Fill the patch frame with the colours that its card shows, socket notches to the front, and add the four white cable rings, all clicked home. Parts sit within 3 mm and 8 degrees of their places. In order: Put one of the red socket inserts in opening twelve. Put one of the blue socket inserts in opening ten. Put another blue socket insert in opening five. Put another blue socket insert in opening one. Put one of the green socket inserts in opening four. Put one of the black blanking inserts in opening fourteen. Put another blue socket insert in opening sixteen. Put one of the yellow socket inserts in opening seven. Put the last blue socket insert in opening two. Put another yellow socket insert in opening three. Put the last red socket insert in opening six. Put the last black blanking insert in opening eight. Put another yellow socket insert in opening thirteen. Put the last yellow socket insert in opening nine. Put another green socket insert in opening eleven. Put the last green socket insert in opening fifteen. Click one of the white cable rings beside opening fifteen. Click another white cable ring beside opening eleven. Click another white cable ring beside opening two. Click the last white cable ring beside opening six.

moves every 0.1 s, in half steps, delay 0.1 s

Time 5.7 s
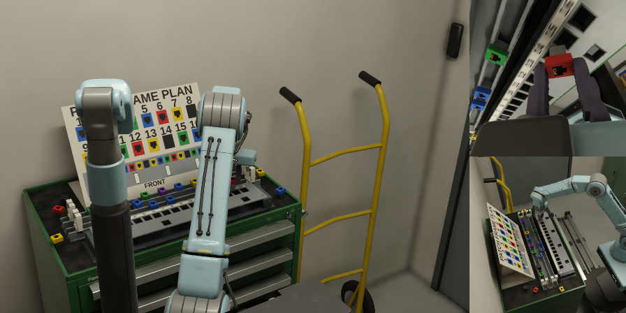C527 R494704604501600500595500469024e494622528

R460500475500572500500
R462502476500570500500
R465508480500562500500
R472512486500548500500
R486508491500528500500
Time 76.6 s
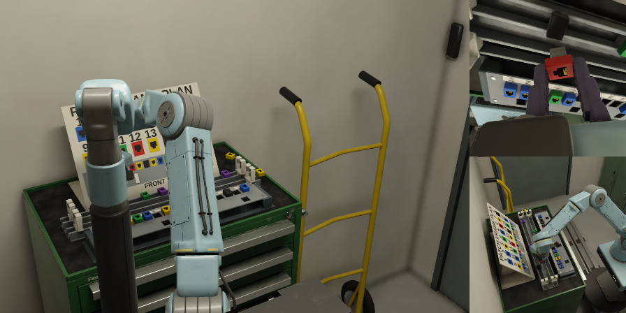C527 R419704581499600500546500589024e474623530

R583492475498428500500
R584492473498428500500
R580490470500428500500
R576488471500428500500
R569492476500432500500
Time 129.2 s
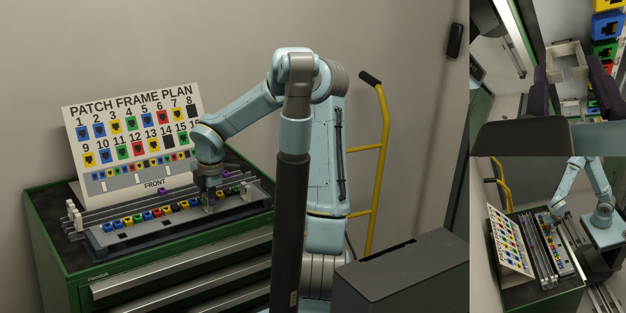C527 R484706576500600500448500586037e546609547

hold
hold
R500492500498498498510
R500492500498498498508
hold
hold
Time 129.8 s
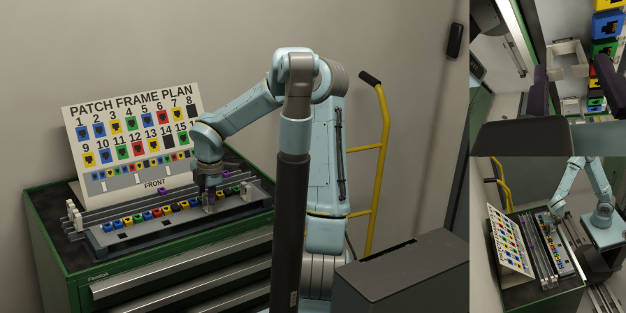C527 R484705576501600500448501585045e546609547

hold
hold
R502484498
R499466496
R475466495
R446476495
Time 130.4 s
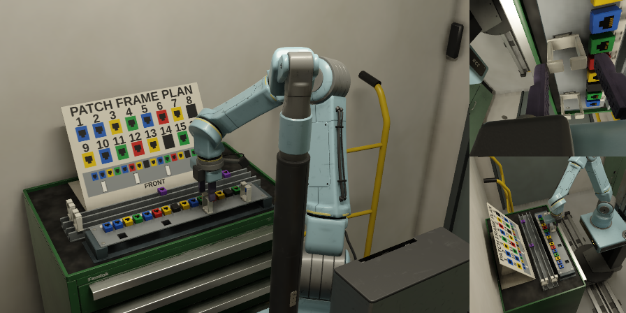C527 R484701575501600500448501585045e547607545

R421490495500500500500
R408500493
R399504493
R401504495502500502500
R401504493
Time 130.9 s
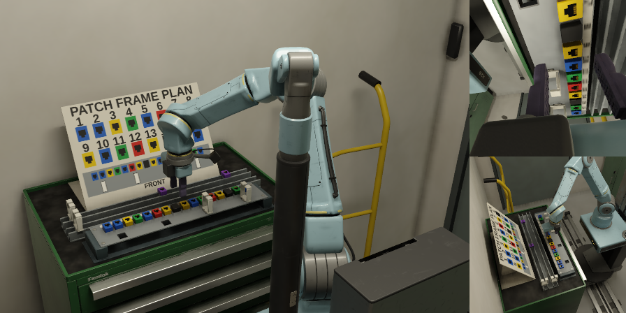C527 R466698574501600499448501585045e534612552

R399504493e426540531
R399504493e423544526
R401504493
R401502493
R401502493
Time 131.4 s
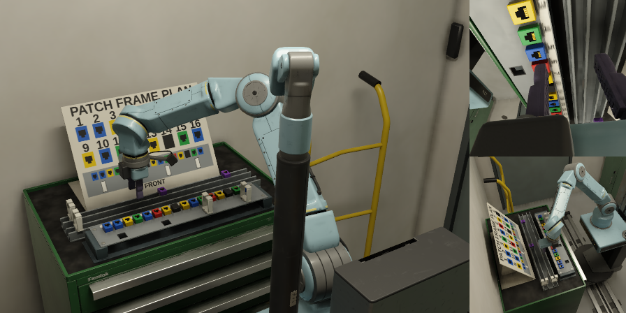C527 R435700572501600500448500585045e512623559

R401504493
R401504493
R401504495502502502500
R403506494
R422512494
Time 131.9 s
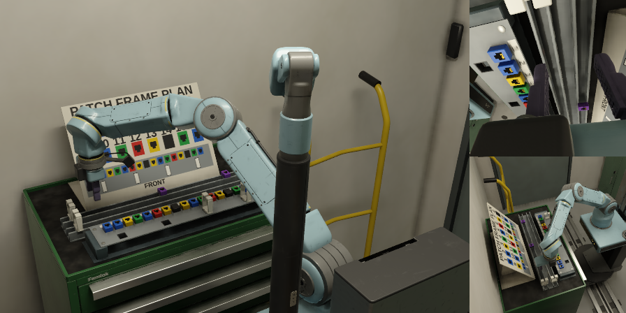C527 R411700570500600500448500585045e488638556

R444516496
R471510500
R490504500
hold
hold
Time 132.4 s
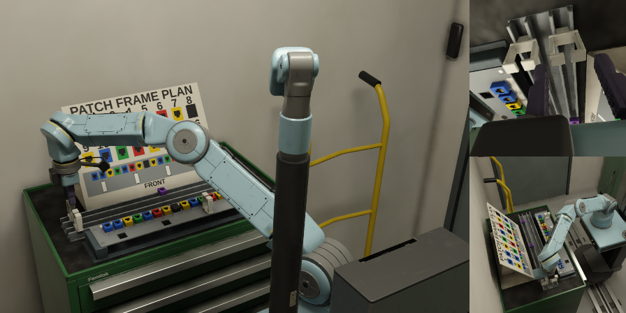C527 R395703568500600501448499585045e475649551

R500504502498500500500
R501510504
R501520504498500500500
R500526502
R498526502
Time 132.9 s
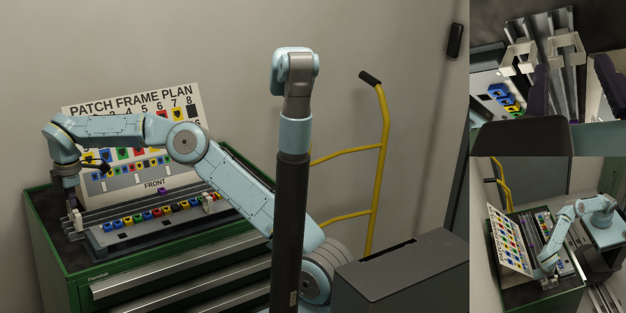C527 R395705569500600500448500585045e475650552

R500520502
R500512500
R500504500
hold
R500500500500500500460
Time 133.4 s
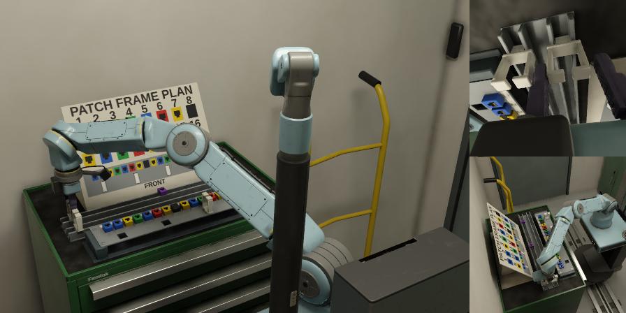C527 R395710569500600500448500586045e475652553

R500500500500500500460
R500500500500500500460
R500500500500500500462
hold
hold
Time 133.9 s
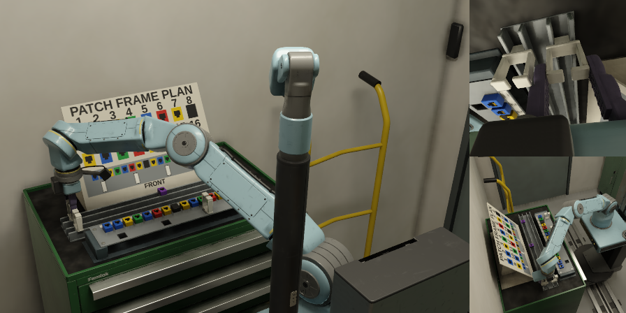C527 R395710569500600500448500585037e475652553

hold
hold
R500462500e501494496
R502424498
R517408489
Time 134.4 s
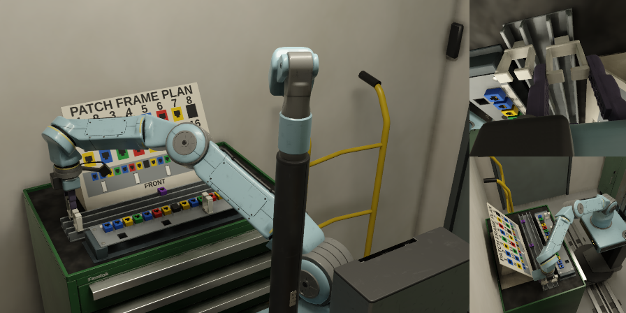C527 R395704570500600500448500586037e475651553

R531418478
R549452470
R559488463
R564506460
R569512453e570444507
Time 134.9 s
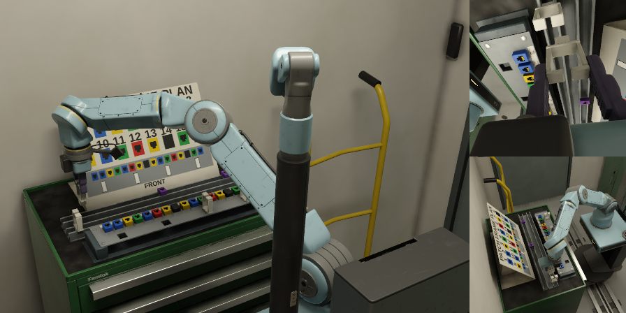C527 R406691562500600500448500586037e486636551

R579514447e573446501
R583516444e573446493
R585518445e569448484
R568528457e548464488
R547538469500502498500e526484495
